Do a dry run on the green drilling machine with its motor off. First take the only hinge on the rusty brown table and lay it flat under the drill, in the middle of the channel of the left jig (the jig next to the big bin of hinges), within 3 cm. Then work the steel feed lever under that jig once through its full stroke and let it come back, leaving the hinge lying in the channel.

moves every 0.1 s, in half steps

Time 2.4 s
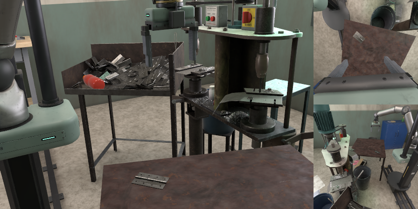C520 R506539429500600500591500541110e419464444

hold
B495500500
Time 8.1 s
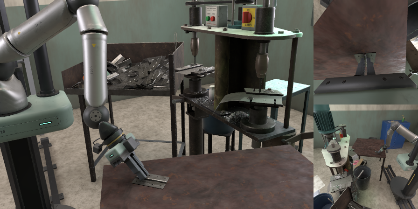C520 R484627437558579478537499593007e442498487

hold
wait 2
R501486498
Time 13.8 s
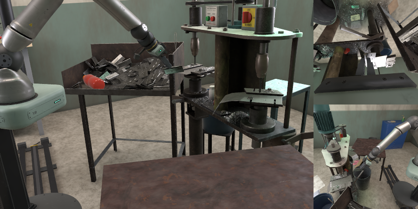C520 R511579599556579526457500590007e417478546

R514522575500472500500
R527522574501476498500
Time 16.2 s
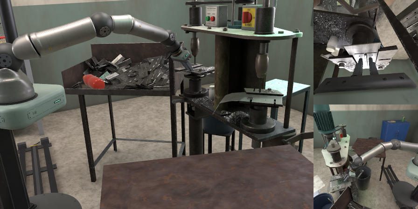C520 R539592633550578536441500581018e441523557

R485474487499500502494
R472468465500500500500
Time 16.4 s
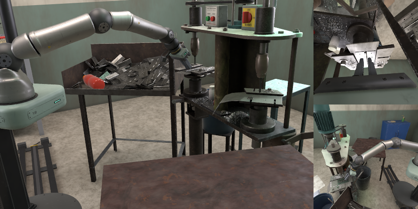C520 R537588631550579536441500581012e440519555

R456480444500500500495
R445488429e479412436
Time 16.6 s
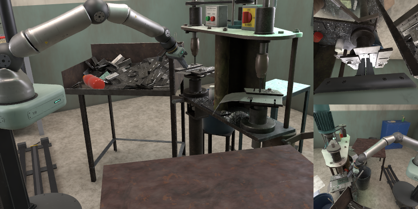C520 R531586623551578536441500581003e438509550

R443498424499500502495
R449512417499500504500
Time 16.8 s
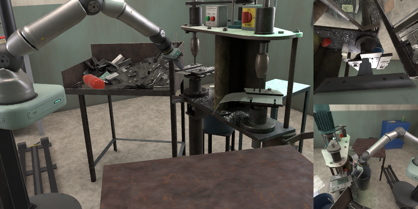C520 R525586614550579536441500581000e435500543

R457526415496502507500
R472542415493504509500
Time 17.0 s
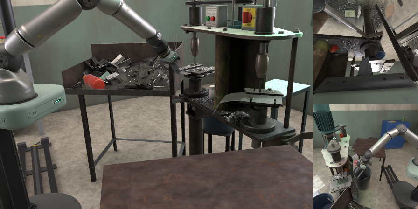C520 R521590605548581534442500582000e433495538

R483554418493504509500
R491558423495502511500
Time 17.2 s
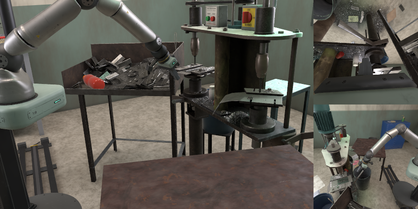C520 R520596596546583531444500583000e434494534

R493556427495504511500
R495546443494504507500
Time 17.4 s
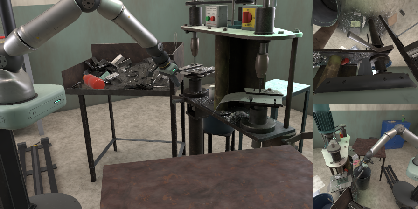C520 R520602588544585529445500583000e436496529

R494532461495502505500
R496520476
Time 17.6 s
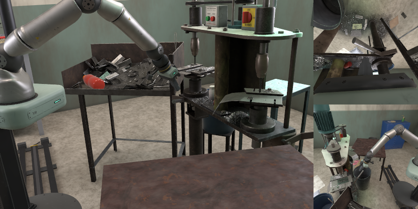C520 R519605584543586527445500584000e436497528

R500510485499500502500
hold
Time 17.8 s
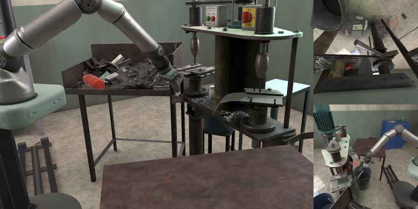C520 R519606583542586527445500584000e437498527

hold
hold
hold
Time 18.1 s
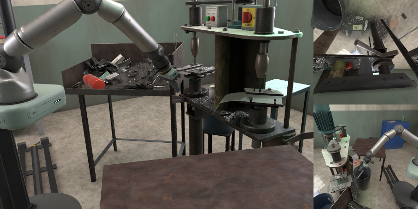C520 R519606583542586527445500584000e437498527

R502520501
R501540502
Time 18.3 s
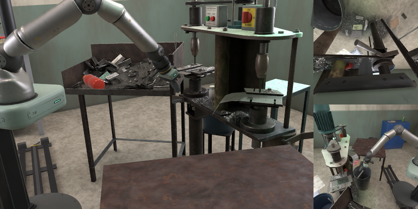C520 R519607583542586527445500584000e437499527

R496550499
R489550495
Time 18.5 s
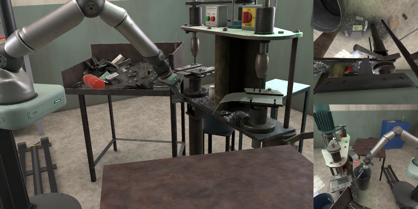C520 R519613583542586527445500584000e439502529

R483554493
R481560493
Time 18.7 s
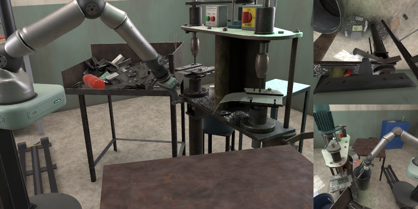C520 R518617583543586528445500584000e439503531

R483568493
R485568494
